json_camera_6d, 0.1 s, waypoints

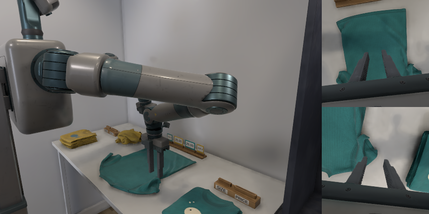R -23 284 903, 2 98 22, 68 15 -71, 47. L -49 132 1144, 18 91 36, 66 16 -73, 37. Base. Camera 582, -2 -97 -22
{"right": {"position": [-0.023, 0.284, 0.903], "rotation": [0.729, -0.166, 0.665, 0.685, 0.146, -0.714], "gripper": 0.047}, "left": {"position": [-0.049, 0.132, 1.144], "rotation": [0.724, -0.375, 0.578, 0.665, 0.158, -0.730], "gripper": 0.037}, "base": [0.000, 0.000, 0.000]}

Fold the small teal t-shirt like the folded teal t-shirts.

{"right": {"position": [-0.024, 0.291, 0.905], "rotation": [0.606, -0.187, 0.774, 0.796, 0.118, -0.594], "gripper": 0.047}, "left": {"position": [0.016, 0.158, 1.155], "rotation": [0.705, -0.457, 0.542, 0.665, 0.161, -0.729], "gripper": 0.037}, "base": [0.000, 0.000, 0.000]}
